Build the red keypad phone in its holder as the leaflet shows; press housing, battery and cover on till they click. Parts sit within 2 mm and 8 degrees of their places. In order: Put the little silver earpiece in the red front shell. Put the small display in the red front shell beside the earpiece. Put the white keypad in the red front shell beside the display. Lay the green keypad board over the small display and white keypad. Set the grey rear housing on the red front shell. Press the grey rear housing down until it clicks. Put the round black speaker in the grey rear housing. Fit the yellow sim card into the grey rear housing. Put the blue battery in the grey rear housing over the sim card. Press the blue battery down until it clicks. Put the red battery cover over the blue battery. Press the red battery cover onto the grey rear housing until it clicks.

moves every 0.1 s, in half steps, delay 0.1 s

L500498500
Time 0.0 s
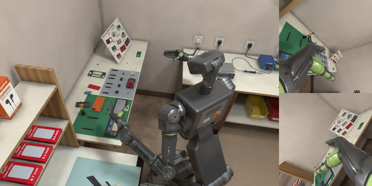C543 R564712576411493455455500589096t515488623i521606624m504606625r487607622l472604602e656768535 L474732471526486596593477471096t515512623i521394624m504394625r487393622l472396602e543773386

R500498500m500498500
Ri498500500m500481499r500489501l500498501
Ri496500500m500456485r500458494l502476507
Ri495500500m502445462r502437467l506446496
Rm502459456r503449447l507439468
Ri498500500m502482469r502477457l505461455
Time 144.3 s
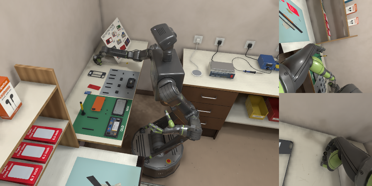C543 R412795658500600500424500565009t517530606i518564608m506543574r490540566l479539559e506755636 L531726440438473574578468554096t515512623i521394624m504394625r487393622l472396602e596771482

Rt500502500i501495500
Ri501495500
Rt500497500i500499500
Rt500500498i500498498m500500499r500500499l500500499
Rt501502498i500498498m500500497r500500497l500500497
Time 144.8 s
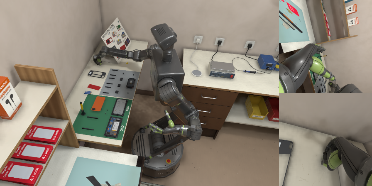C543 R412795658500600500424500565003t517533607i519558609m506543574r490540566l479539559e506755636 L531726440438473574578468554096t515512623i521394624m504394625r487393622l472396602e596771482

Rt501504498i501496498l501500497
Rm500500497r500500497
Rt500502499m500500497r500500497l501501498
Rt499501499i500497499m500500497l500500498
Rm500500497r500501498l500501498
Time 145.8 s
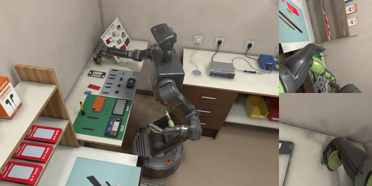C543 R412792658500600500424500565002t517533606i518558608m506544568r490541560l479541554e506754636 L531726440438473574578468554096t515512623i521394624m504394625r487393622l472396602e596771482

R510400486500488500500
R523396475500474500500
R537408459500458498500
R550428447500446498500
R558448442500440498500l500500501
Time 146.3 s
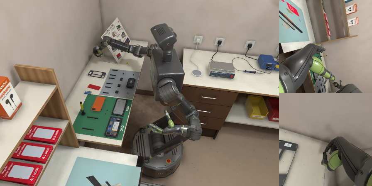C543 R417767653500600500413500550002t517533606i518558608m506544568r490541560l479541554e509747643 L531726440438473574578468554096t515512623i521394624m504394625r487393622l472396602e596771482

R562466438500436498500t501502499i501496498
R562480436500434498500t501503499m500501499r500501499l500500499
R562488434498432498500t500503499i501495498m500501498r500501498
R562494432498432498500
R562498434498434500500m500500498l500500499
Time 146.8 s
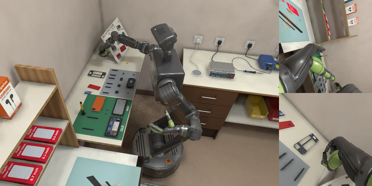C543 R434758637500600501400500491003t518533606i519558608m506544567r490542559l478541554e523744650 L531726440438473574578468554096t515512623i521394624m504394625r487393622l472396602e596771482

R564502434498434500500t500504498r499500499
R564502434498434498500
R564502432500434498500
R564502432500436498500
R566500432498436498500
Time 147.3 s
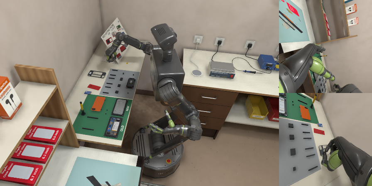C543 R452758619499600501425500434003t518533607i519558608m506544565r490542558l478541553e531747650 L531726440438473574578468554096t515512623i521394624m504394625r487393622l472396602e596771482

R566500432498436498500
R564502430498436498500
R564508428498436496500
R564512428500438498500
R562522430500440498500
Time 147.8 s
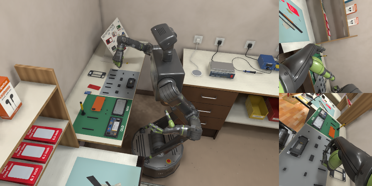C543 R470759600500600501476500403003t518533607i519558608m506544565r490542558l478541553e531748650 L531726440438473574578468554096t515512623i521394624m504394625r487393622l472396602e596771482

R562534430498442498500
R554552436498448498500e496506496
R542574447498458498500e506510494
R527584465498472498500
R513580482498486500500
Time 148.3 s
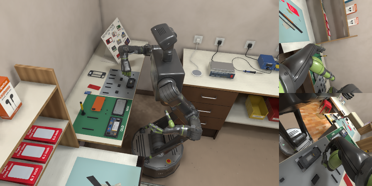C543 R486771583500600501526501404003t518533607i519558608m506544565r490542558l478541553e529750648 L531726440438473574578468554096t515512623i521394624m504394625r487393622l472396602e596770482

R504562492
R500542498
R498524500t500503498i500496498
R498512498t500502499i500497499m500500501r500500501
R496506498m500500502l501500501
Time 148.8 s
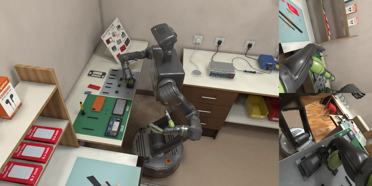C543 R488787581500600500532500405003t518533607i518558608m506544565r490542558l478541553e534755646 L531726440438473574578468554096t515512623i521394624m504394625r487393622l472396602e596770482

Rr500500502
Rm500500502l501500502
hold
hold
R494504494502500500500
R490508492
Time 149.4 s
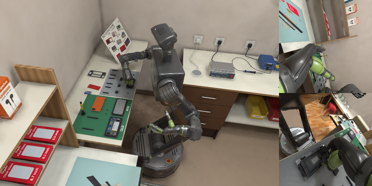C543 R488788581500600500532500405003t518533607i518558608m506544567r490542560l479541555e534755645 L531726440438473574578468554096t515512623i521394624m504394625r487393622l472396602e596770482

R490506494502500498500
R496504498
hold
hold
R498498498
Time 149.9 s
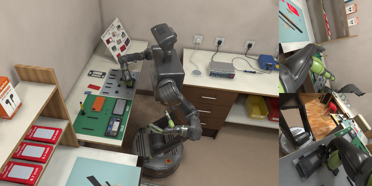C543 R487789580501600501532501405003t518533607i518558608m506544567r490542560l479541555e533756644 L531726440438473574578468554096t515512623i521394624m504394625r487393622l472396602e596770482

hold
hold
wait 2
Rt500501499i500498499
Rt500501500i500499500
Rt500498500i500502500
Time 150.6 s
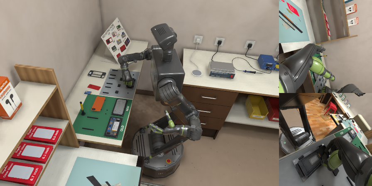C543 R487789580500600501532501405003t518533607i518558608m506544567r490542560l479541555e532756644 L531726440438473574578468554096t515512623i521394624m504394625r487393622l472396602e596770482

Rt500496501i500504500
Rt500497500i499506500m500500501r500500501
Rt500499500i499504500m500499503r500500502l500499502
Rt500501499m500499505l500498503
Ri500500499m500500502r500500502
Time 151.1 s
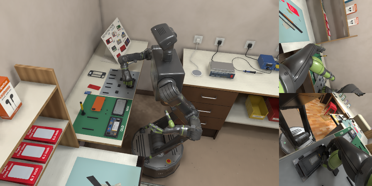C543 R487789580501600501532501405008t518530607i518563608m506543569r490542561l479540556e532756644 L531726440438473574578468554096t515512623i521394624m504394625r487393622l472396602e596770482

Rm500500502l500500502
Rr500500501
Rm500500502r500500502
Rm500500502l501500501
Rr500499501
R498496498r500499501
R498492498
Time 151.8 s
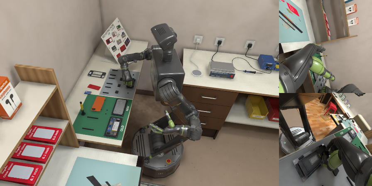C543 R487789580501600501532501405007t518531606i518563608m506543573r490542565l479539559e532756644 L531726440438473574578468554096t515512623i521394624m504394625r487393622l472396602e596770482

R492484496m500501501r500499501
R482472493
R476474493
R478486493
R484494494
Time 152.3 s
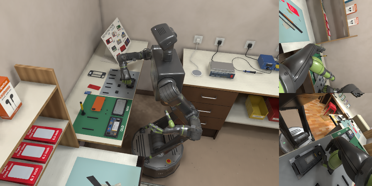C543 R484784579500600501532501405007t518531606i518563608m506544574r490540566l479539559e528756643 L531726440438473574578468554096t515512623i521394624m504394625r487393622l472396602e596770482

R490498496
hold
R496500500
hold
hold
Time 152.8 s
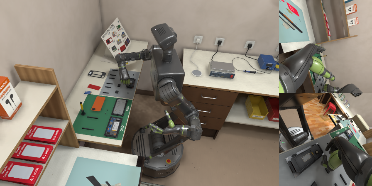C543 R482784578501600501532501405007t518531606i518563608m506544574r490540566l479539559e525757642 L531726440438473574578468554096t515512623i521394624m504394625r487393622l472396602e596770482

hold
R498492498t499492500i499507500
R500480500
R500462504500502506500
R500448512500504514500t500498500e508482516
R497446532501510528500e539472529
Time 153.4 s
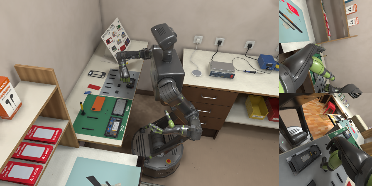C543 R482778579497600501531502405018t517524606i517570608m506544574r490540566l479539559e525755644 L531726440438473574578468554096t515512623i521394624m504394625r487393622l472396602e596770482

R492450554503518540500e573472532
R484464572505522544500e590490513
R474478585511526542500e588516491
R461488595515530536500
R453496601517532527500
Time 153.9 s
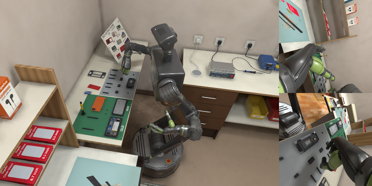C543 R476767598462592511509515402018t517524606i517570608m506544574r490540566l479539559e543752648 L532726440438473574578468554096t515512623i521394624m504394625r487393622l472396602e596771482

R451500607516530514500
R453500613512530502500
R459500617504528488500
R471498615497526476500
R489500612489524466500
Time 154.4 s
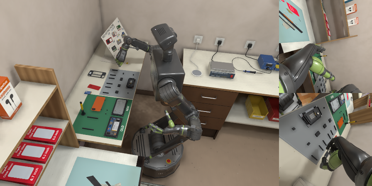C543 R465767633468590529480524405018t517524606i517570608m506544574r490540566l479539559e546749650 L531726440438473574578468554096t515512623i521394624m504394625r487393622l472396602e596771482

R505504608483520457500
R523512599477514455500e475442529
R537522587471510455500e485434530
R546538573469508459500e485432528
R544550561469506465500e481446517
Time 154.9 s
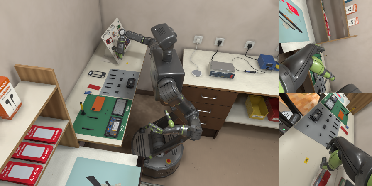C543 R472771656507599510476512404018t517524606i517570608m506544574r490540566l479539559e541736656 L531726440438473574578468554096t515512623i521394624m504394625r487393622l472396602e596771482

R533560541477504475500
R517562523486502486500
R506548508
R500532502500500498500
R498518498
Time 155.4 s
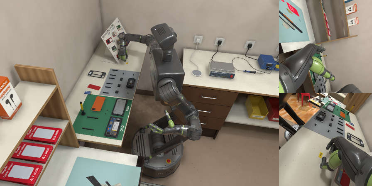C543 R479786664523597494475500403018t517524606i517570608m506544574r490540566l479539559e535730658 L531726440438473574578468554096t515512623i521394624m504394625r487393622l472396602e596771482

R498508498500500500500
R498504498
hold
R498500498
hold
hold
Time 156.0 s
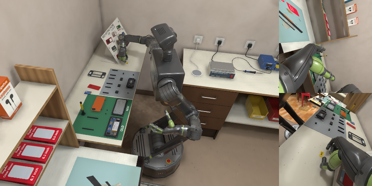C543 R479789664523597494475500403018t517524606i517570608m506544574r490540566l479539559e534732657 L531726440438473574578468554096t515512623i521394624m504394625r487393622l472396602e596771482

R502512494
R504524492500498500500
R504526494
R504522496
R504514496
R502506498
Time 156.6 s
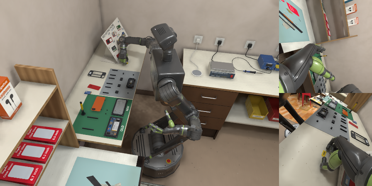C543 R481794663523597494475500403018t517524606i517570608m506544574r490540566l479539559e535734657 L531726440438473574578468554096t515512623i521394624m504394625r487393622l472396602e596771482

R500506498
Rt500500501
hold
hold
hold
R502502498
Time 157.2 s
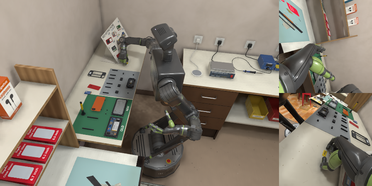C543 R481795663523597494476500403018t517524606i517570607m506544574r490540566l479539559e535735656 L531726440438473574578468554096t515512623i521394624m504394625r487393622l472396602e596771482

R502498500t500500502
R502500500t500499502i500501501
R500502498
hold
Rt501498501i500499500
Ri500499500
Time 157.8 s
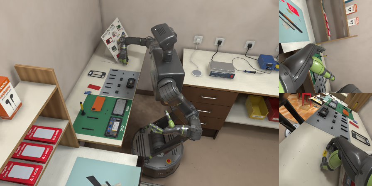C543 R481794663523597494476500403017t517525606i517570608m506544574r490540566l479539559e535734657 L531726440438473574578468554096t515512623i521394624m504394625r487393622l472396602e596771482

Rt501498501
hold
Rt501498501i500501500
Rt501504501i500495500
Rt501504500
hold
Ri501495500
Rt500502500i501495500
Rt500502500i501495500
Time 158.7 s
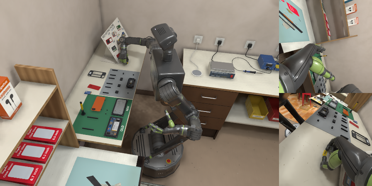C543 R481794663523597494476500403011t518528606i518564608m506544574r490540566l479539559e535734657 L531726440438473574578468554096t515512623i521394624m504394625r487393622l472396602e596771482

Rt500500499i500499499m500500499
Rt500503499i500497498m500500497r500500497l500500498
hold
Rt500504499i501495498m500500497r500500497l501500497
Rm500500497r500500497
